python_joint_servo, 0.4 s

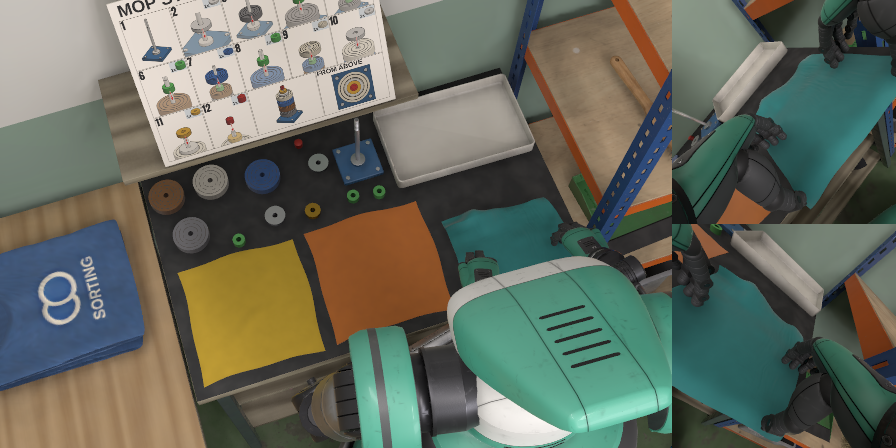R joints -25 31 -7 123 15 -50 13, 353 -223 25, 6 1 -100, 98 20 6, 76, tips 15 1 125, 21 92 126, 4 92 126, -13 92 122, -27 92 108. L joints 11 19 -66 111 -18 -77 60, 315 -44 26, 5 0 -100, -98 17 -4, 76, tips 15 -1 124, 21 -92 126, 3 -92 125, -13 -93 121, -27 -91 109. Torso joints 358. Base. Camera -261 254 1709, 41 -1 -91, -12 -99 -4
right.servo_j([-0.433, 0.547, -0.122, 2.140, 0.270, -0.870, 0.228])
right.gripper.move(0.076)
right.move_thumb(0.015, 0.001, 0.125)
right.move_index(0.021, 0.092, 0.126)
right.move_middle(0.004, 0.092, 0.126)
right.move_ring(-0.013, 0.092, 0.122)
right.move_little(-0.027, 0.092, 0.108)
left.servo_j([0.194, 0.332, -1.150, 1.941, -0.310, -1.344, 1.046])
left.gripper.move(0.076)
left.move_thumb(0.015, -0.001, 0.124)
left.move_index(0.021, -0.092, 0.126)
left.move_middle(0.003, -0.092, 0.125)
left.move_ring(-0.013, -0.093, 0.121)
left.move_little(-0.027, -0.091, 0.109)
torso.move(0.358)
base.move(0.000, 0.000, 0.000)

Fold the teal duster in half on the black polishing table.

right.servo_j([-0.367, 0.545, -0.146, 2.109, 0.289, -0.926, 0.224])
right.move_thumb(0.015, 0.000, 0.124)
right.move_ring(-0.013, 0.093, 0.122)
right.move_little(-0.028, 0.095, 0.107)
left.servo_j([0.209, 0.328, -1.125, 1.927, -0.263, -1.339, 1.024])
left.move_middle(0.004, -0.092, 0.125)
left.move_ring(-0.013, -0.092, 0.121)
left.move_little(-0.027, -0.094, 0.107)
